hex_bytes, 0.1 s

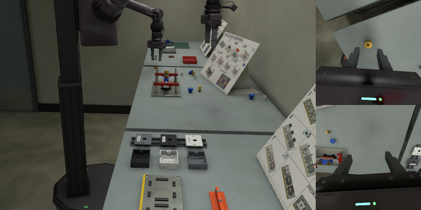R 229 234 1379, 0 100 0, 14 0 -99, 79. L -1 471 2083, 0 100 0, 91 0 -41, 42. Base. Camera 1390, 1 36 93, 100 -2 0

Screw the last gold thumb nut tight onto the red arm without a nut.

8008008008008008004818027FE83E8008008009F0800800800
